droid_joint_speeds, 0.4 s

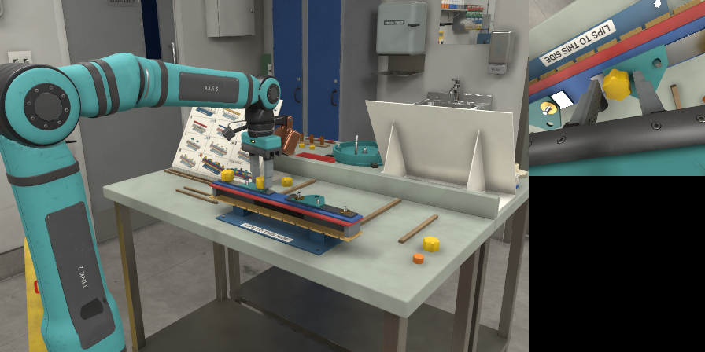R joints 12 -10 110 0 80 15, 540 -100 113, 0 0 -100, 45 89 0, 44. Base. Camera -461 -635 477, 85 44 -30, 46 -89 -3

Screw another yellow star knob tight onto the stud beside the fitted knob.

[0.00, 0.00, 0.00, -0.01, 0.00, -2.07, 0.60, 0.000, 0.000, 0.000]
